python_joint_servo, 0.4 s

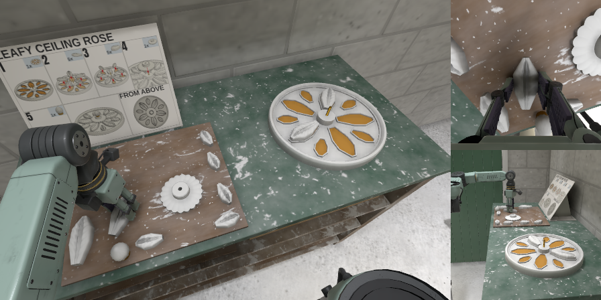R joints -97 101 83 104 78 93 17, 577 338 35, 0 0 -100, -43 -90 0, 45. Torso joints 619. Base. Camera 296 145 553, 57 -15 -80, -29 -96 -2
arm.servo_j([-1.698, 1.764, 1.454, 1.820, 1.355, 1.630, 0.303])
arm.gripper.move(0.045)
torso.move(0.619)
base.move(0.000, 0.000, 0.000)

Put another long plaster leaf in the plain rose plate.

arm.servo_j([-1.698, 1.777, 1.437, 1.812, 1.338, 1.644, 0.306])
arm.gripper.move(0.036)
